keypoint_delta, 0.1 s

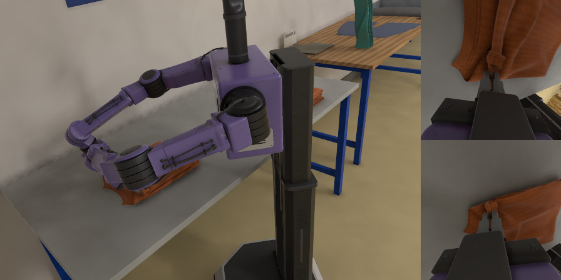R -503 710 1093, 25 94 23, 68 -34 65, 8. L -360 711 943, 33 89 33, 64 -46 62, 9. Base. Camera 1557, -6 50 86, 99 13 0

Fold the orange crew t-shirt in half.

R498501497495503495505498505 L497500497504497504496503496 B500500500
